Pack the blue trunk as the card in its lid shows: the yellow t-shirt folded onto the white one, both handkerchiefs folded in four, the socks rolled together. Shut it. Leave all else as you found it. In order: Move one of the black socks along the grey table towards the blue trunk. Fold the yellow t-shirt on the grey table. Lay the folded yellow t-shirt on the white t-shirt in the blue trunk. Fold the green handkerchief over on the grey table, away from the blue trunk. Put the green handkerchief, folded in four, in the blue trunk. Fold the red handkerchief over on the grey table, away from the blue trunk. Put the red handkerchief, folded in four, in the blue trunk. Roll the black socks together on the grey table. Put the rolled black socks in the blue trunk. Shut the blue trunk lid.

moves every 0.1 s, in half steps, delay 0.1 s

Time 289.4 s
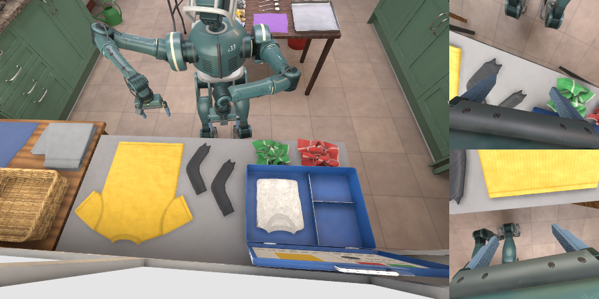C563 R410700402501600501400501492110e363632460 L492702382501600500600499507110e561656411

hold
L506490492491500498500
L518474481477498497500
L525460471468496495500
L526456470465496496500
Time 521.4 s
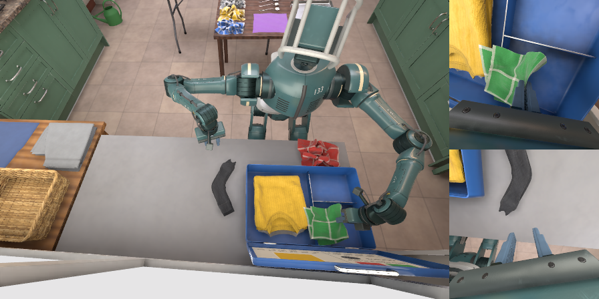C563 R481694356500600500404500472035e440663414 L607721279475597502597525494003e665669339

L535528497499500489500
L532526497500500490500
L527524498500500490500
L524522498500500490500
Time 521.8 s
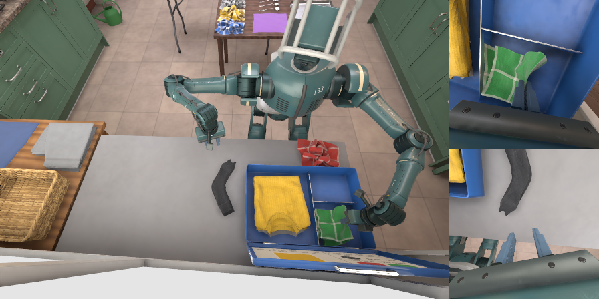C563 R481694356500600500404500472035e440663414 L615727278483599502598517494003e667671340

L524522498497500490500
L524522498497500490500
L524520498499500492500
L516512499501500493500
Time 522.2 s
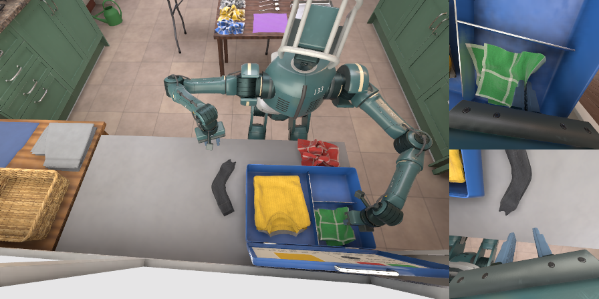C563 R481694356500600500404500472035e440663414 L619731278489599501599511494003e668672340

L506504499
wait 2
L500500500
hold
L500502500
L503506500
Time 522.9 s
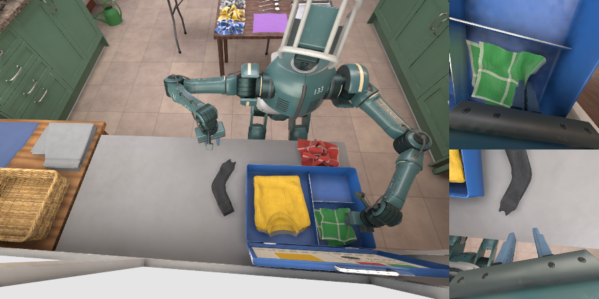C563 R481694356500600500404500472035e440663414 L620732278492600501599508494003e668672340

L506508499498502499500
L506508499
L503506500500500497510
L503504500500500497505
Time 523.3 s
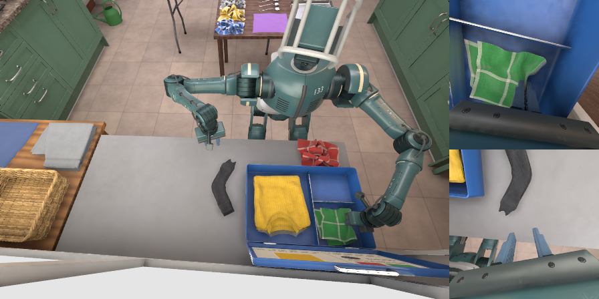C563 R481694356500600500404500472035e440663414 L621733278492600500599508493003e668672340

L503500500500500497504
L503498500500500497500
L503498500501500496509
hold
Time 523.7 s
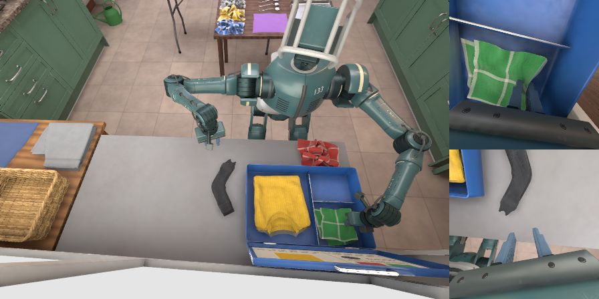C563 R481694356500600500404500472035e440663414 L622733278494600500600506493015e667672340

L502496501500500497500
L504492501500500497500
L506490499500500497500
L506490499500500497500
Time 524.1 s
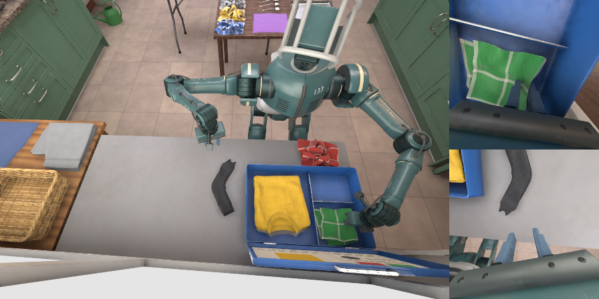C563 R481694356500600500404500472035e440663414 L622733278496600500600504493016e667671340

L506490499501500496500
L507490501501500496500
L506480499500500497500
L502464501
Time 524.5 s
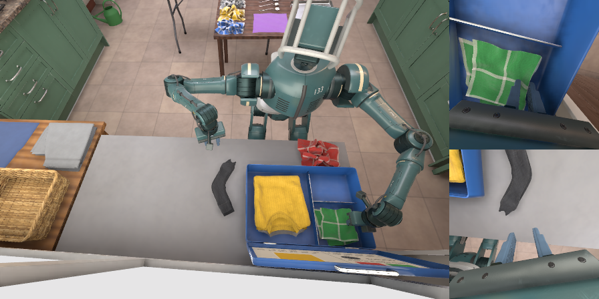C563 R481694356500600500404500472035e440663414 L623730278499600501600501493016e667670340

L497450500
L497446500
L497458500
L499478502
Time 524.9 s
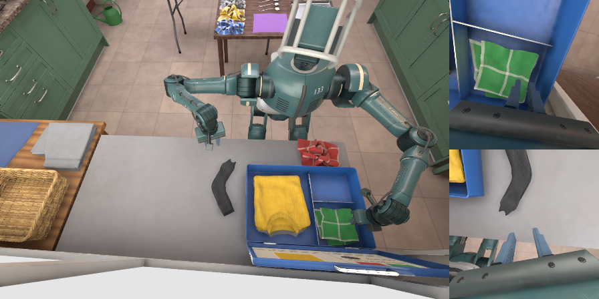C563 R481694356500600500404500472035e440663414 L623720278499600500600501493016e667665340

hold
hold
hold
L497500498498484499500
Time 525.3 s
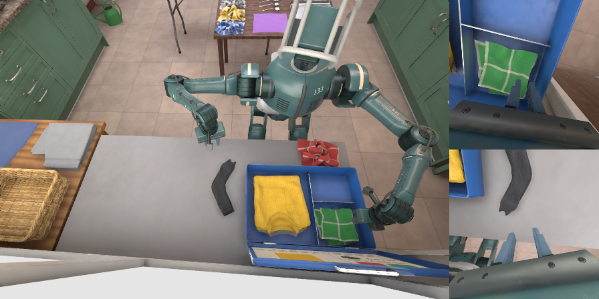C563 R481694356500600500404500472035e440663414 L623719278499600500600501493016e667665340

L494498498497468498500e499488502
L493494499495462496500
L493494499495462496500
L493494499497460498500
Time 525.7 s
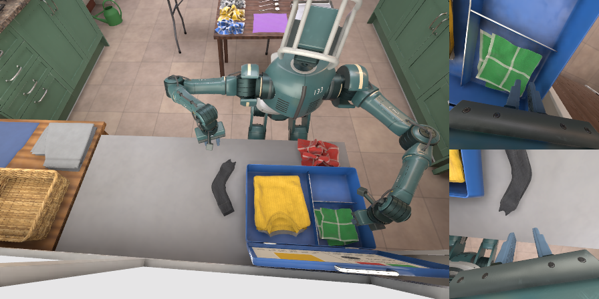C563 R481694356500600500404500472035e440664413 L622718278502600497598498518016e667663340

L493496499497460498503
L493494499496462495500
L493494499496462495500
L493494499495460496500
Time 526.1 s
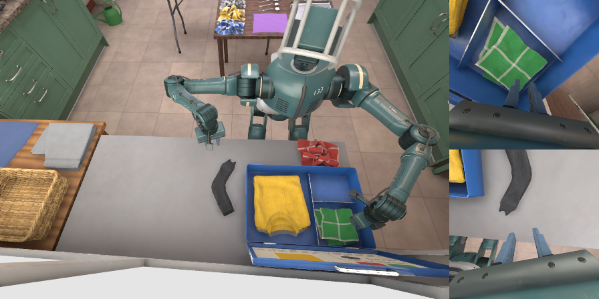C563 R481694356500600500404500472035e440664413 L621717277506600496591496542019e666662339

L493496499497460498500
L493496499497462498500
L493496499495462496500
L494494501495462496500
